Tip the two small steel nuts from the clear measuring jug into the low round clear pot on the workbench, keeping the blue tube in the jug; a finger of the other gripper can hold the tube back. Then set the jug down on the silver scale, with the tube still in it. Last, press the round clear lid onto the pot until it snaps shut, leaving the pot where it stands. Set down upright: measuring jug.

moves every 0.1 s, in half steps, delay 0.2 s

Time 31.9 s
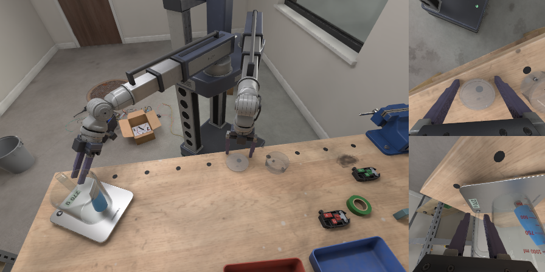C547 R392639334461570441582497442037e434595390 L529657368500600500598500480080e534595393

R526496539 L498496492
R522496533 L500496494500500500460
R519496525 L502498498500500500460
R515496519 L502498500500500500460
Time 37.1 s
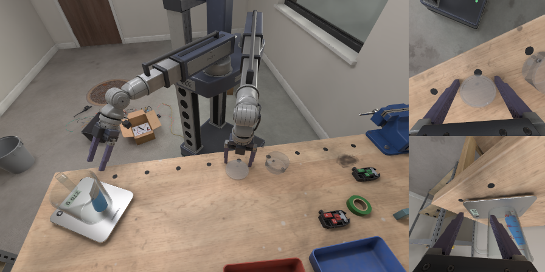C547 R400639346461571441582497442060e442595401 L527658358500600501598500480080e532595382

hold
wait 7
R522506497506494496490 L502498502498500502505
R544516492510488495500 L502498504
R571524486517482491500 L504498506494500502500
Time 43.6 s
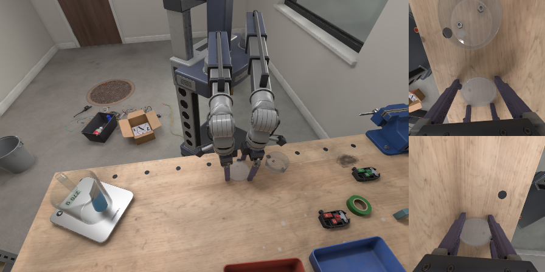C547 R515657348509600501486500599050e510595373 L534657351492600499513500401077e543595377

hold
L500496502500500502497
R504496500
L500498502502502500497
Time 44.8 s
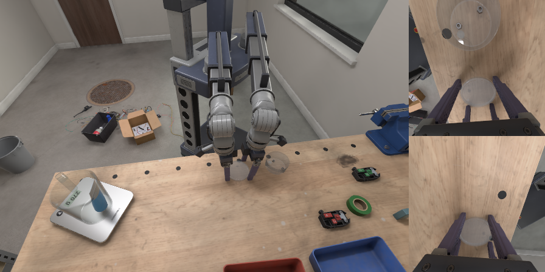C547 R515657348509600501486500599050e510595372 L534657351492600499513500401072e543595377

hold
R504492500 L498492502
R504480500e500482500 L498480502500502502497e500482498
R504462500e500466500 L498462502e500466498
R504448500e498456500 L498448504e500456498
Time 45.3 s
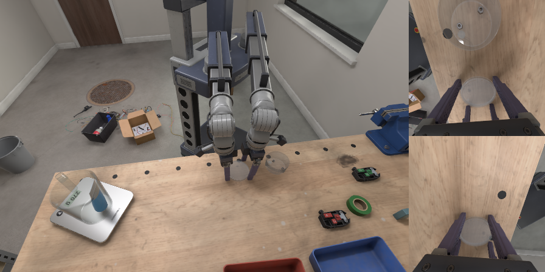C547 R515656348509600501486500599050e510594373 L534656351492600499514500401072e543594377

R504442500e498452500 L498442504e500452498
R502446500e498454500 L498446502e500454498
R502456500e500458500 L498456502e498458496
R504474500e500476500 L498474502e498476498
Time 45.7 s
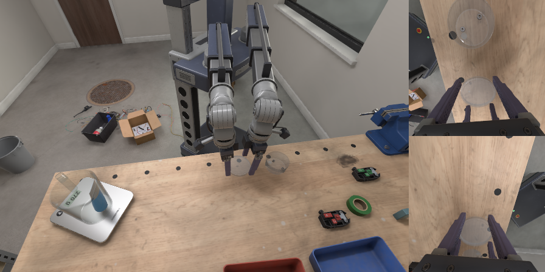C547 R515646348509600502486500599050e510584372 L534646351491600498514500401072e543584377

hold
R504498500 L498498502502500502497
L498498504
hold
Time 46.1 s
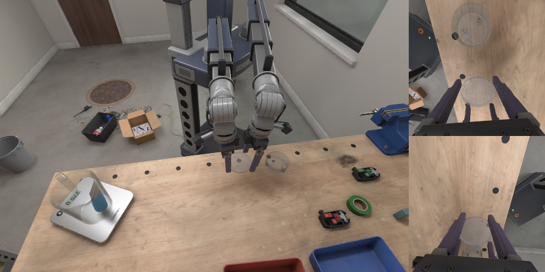C547 R515643348509600501486500599050e510581373 L534643351492600499514500401072e543581377

hold
hold
L498498502
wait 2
R508498500 L504498504
R514498503 L510498505
R522496503 L518498505
R530496506 L524496505
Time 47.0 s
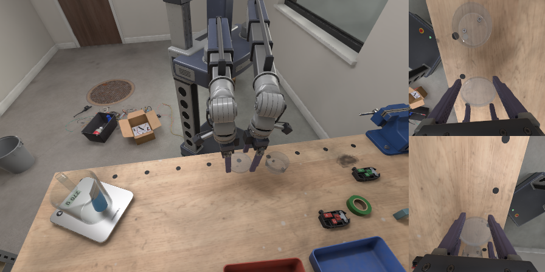C547 R515644348509600502486500599050e511581373 L535643351491600499514500401072e544581377

R538496506 L532496508500502500497
R546496506 L538498510
R550496507 L544498510500500500497
R552496507 L545498510
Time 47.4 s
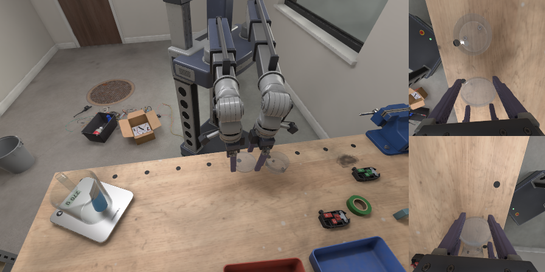C547 R521643349509600501486500599050e516581374 L541643352492600499513500401071e549581378

R552496507 L546498508
R552496507 L546498508
R552496509 L545498510
R552496509 L545498510
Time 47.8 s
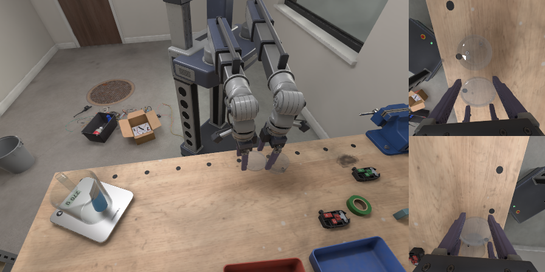C547 R531643350509600501486500599050e524581375 L550643353492600499514500401071e558581379

R554496509 L545496510
R552496507 L546498508
R550498507 L544498508
R548498507 L540498508
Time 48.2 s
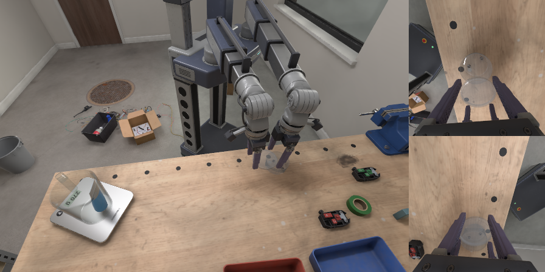C547 R540643352508600501486500599050e532581376 L560643354492600499514500401071e566581380

R542498506 L536498508
R536496506 L530498508
R526496503 L520496507
R520496503 L512496505
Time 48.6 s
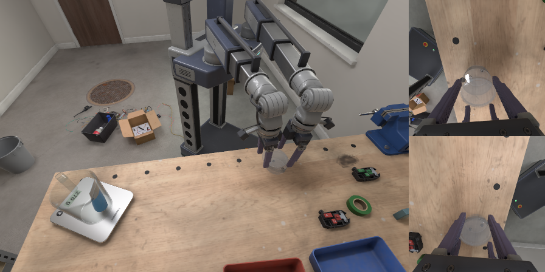C547 R549644353508600501486500599050e538581376 L569644355492600499514500401071e573581381

hold
L500498502
hold
hold
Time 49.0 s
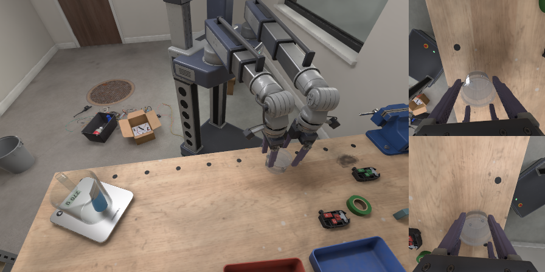C547 R551643353509600501486500599050e540581376 L571643356492600499514500401071e575581381

R504498504 L496498506
hold
R502498504 L496498506
L496498504500502502497
hold
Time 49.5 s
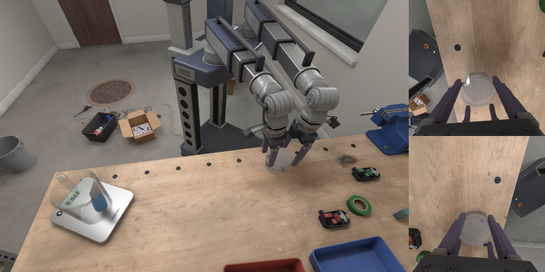C547 R551643353509600501486500599050e540581377 L571643356492600499514500401071e575581382

R504496500
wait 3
R504500500 L498500504
R504510500e500514500 L496510504e500514500
R504520500e500524500 L496520502e498524500
R502522500e500524500 L496522502e498524500
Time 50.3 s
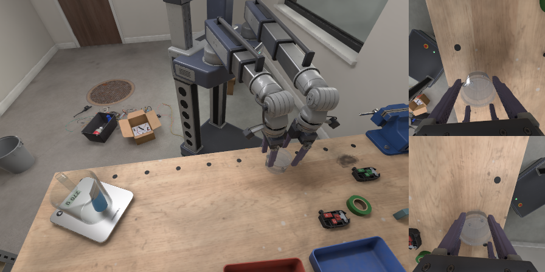C547 R551644354509600501486500599050e540582377 L571644356492600499513500401071e575582382

hold
hold
hold
hold
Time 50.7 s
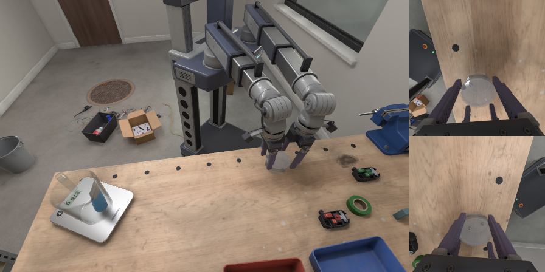C547 R551648353509600502486500599050e540585377 L571648356492600499513500401071e575585382

L498498504500500502509
hold
hold
hold
hold
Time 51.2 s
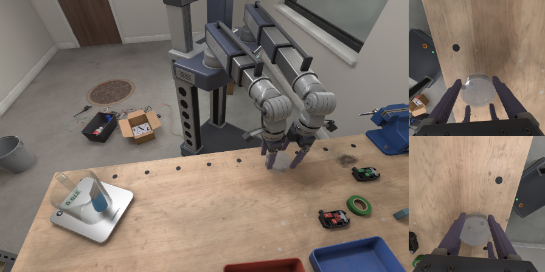C547 R551648353509600502486500599050e540585377 L571648356492600499514500401071e575585382

hold
hold
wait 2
R498498502
hold
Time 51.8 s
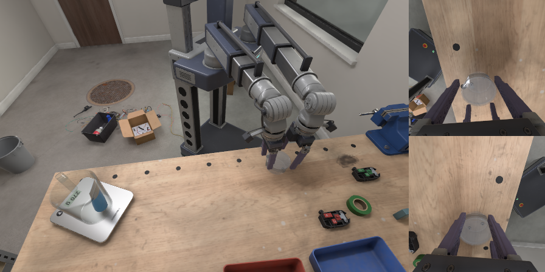C547 R552647353509600501486500599050e540585377 L571647356491600499513500401080e575585382

R492496500500500498500 L502498502500500502500
R484496499500500494500 L506496502500500506500
R472494498501500490500 L508494502497500512500
R462492496501500486500 L508492502497500518497
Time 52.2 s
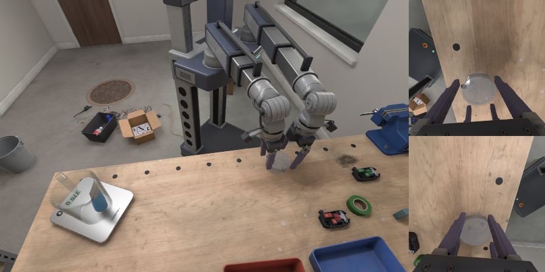C547 R550647353510599501486500599050e539585377 L571647356490600499513500401080e575585382

R452490493503500480500 L504488502497500524500
R444488493503500478500 L500484500497500526500
R444486493503500478500 L492484500497500524497
R448484495503500480500 L484484499497500522497
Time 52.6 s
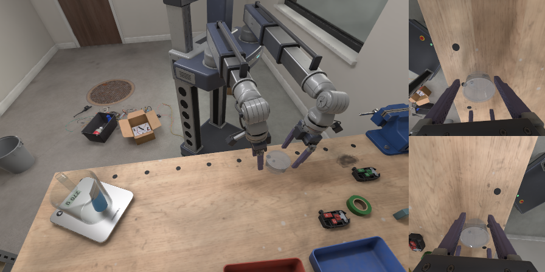C547 R540646352524597503486500599050e523585375 L572646356475597497513501401077e585585383

R454486496503500482500 L468488498497500514497
R464488496503500488500 L454494496498500506497
R476490497502500492500 L454500496500500496497
R486492499500500496500 L468502496500500492497
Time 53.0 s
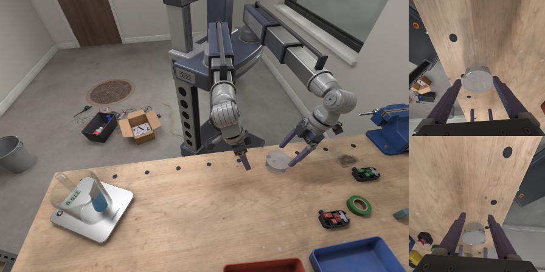C547 R530644351536593505487500599050e509585373 L566644356465593496513500401071e585585384

R492494500 L482502497500500492497
R498496502500500500500 L494500500500500496497
L500498502500500500497
L502498502500500500497
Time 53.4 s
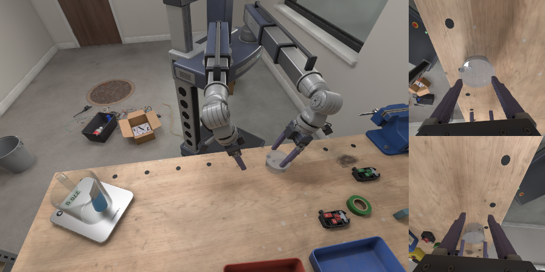C547 R528643350538592505486500599050e506585372 L561645355469595496513500401065e578585383

L502498502500500500497
L500498502500500500497
L500498502500500500497
R500498502 L500498502500500500497
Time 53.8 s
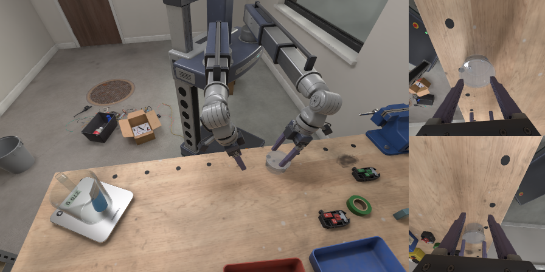C547 R528643350538592505486500599050e506585372 L561645355469595496513500401059e578585383

L500498502500500500497
L500498502500500502497
L500498502500500502497
L502498502500500500497
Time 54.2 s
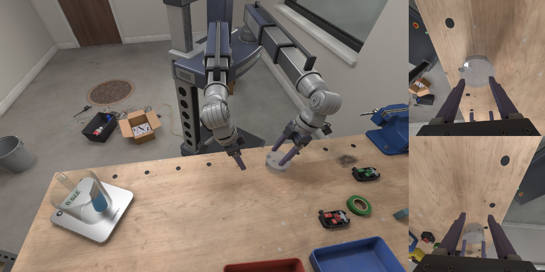C547 R528643350538592505486500599050e506585372 L561645355469595496513500401053e578585383

L502498502500500500497
L502498502500500498497
L502502502500500494497
L502504500501500488497
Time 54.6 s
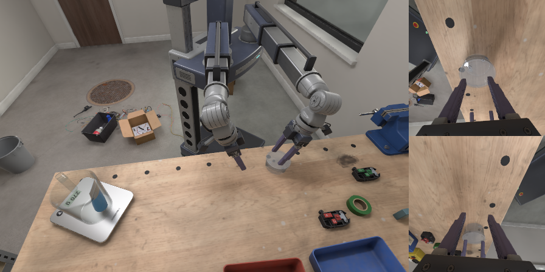C547 R528643350538592505486500599050e506585372 L561645355469595496513500401047e578585383

L502506500503500486500
L500504502503500486500
L502502502501500488500
L502502502501500488500
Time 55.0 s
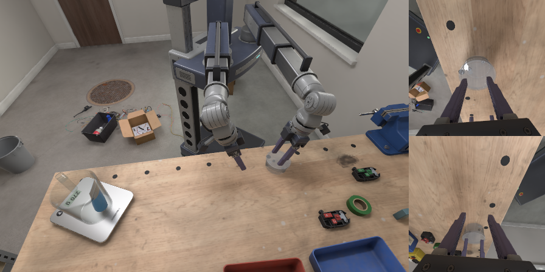C547 R528643350538592505486500599050e506585372 L561646355478597498513501401044e573585382

L502502502503500490500
L502502502502500492500
hold
hold
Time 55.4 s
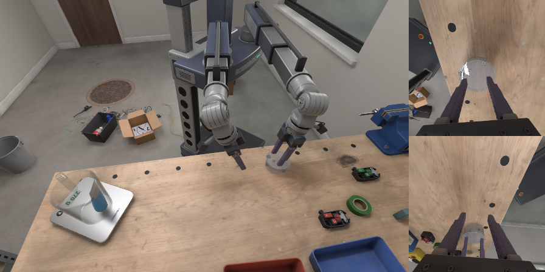C547 R528643351538592505486500599050e506585372 L561647355485599498513500401044e570585381

hold
L502494502499500514500
L504486502496500530536
L512478503496500536500
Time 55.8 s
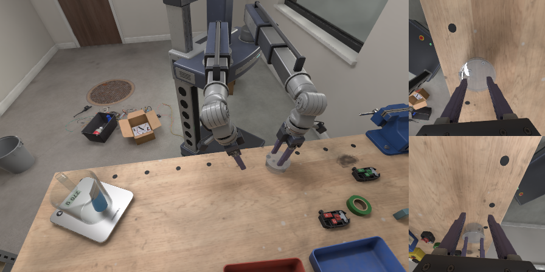C547 R528643351538592505486500599050e506585372 L561647355483598498513500401044e571585382

L522472505494500534500
L538474508496500528500
L555476511497500524500
L569480512497500520500
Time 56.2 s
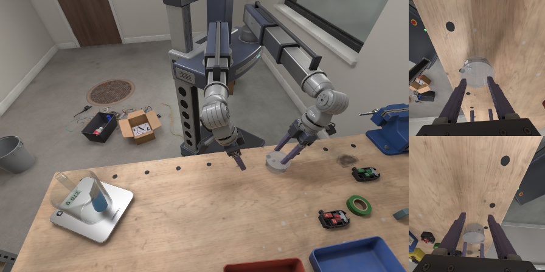C547 R528643350538592505486500599050e506585372 L565643356461592495513500401056e586585384

L573480512497500516500
L566484510497500514500
L554486509497500510500
L530492508500500506500
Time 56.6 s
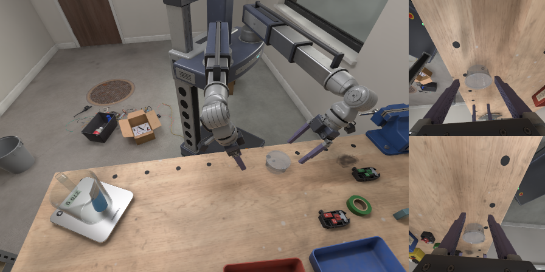C547 R528643350538592505486500599050e506585372 L577639357451587494513500401080e600585386

hold
L502498502
hold
hold
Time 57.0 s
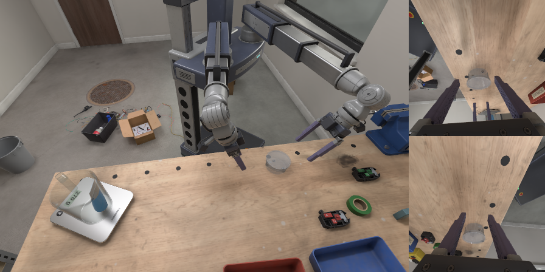C547 R528643350538592505486500599050e506585372 L583638358448585493513500401080e609585387

hold
hold
hold
hold
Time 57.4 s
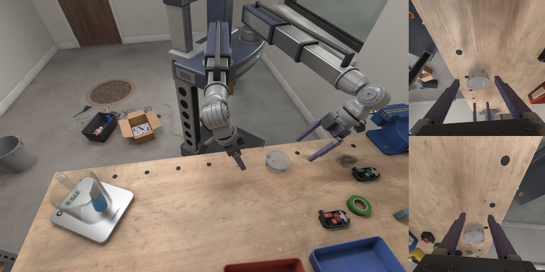C547 R528643350538592505486500599050e506585372 L583638358448585493513500401080e609585387

hold
hold
hold
hold
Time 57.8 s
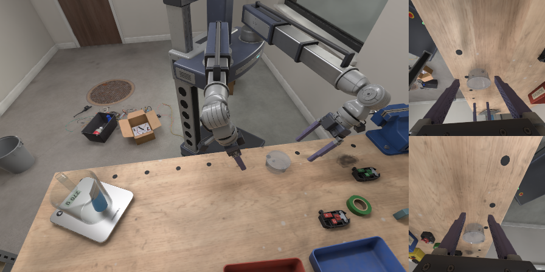C547 R528643350538592505486500599050e506585372 L583638358448585493513501401080e609585387

done
